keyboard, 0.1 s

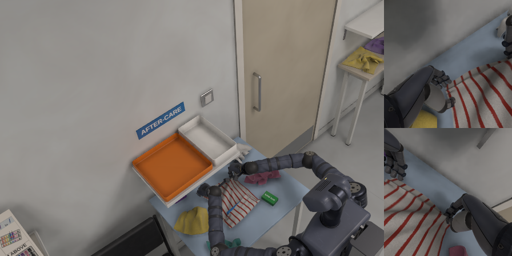R 22 1729 1254, -14 99 2, -63 -11 77, 0, tips 10 48 120, 19 54 125, 3 60 127, -13 49 122, -27 51 109. L -125 1730 1148, 5 99 12, 63 5 -77, 36, tips 13 -22 123, 22 -74 128, 3 -71 126, -12 -72 121, -28 -74 109. Base. Camera 1763, -9 71 70, 99 13 0

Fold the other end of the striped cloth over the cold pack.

L> w1 z8 thumb 0 1 0 index -1 -1 -1 ring 0 -1 0
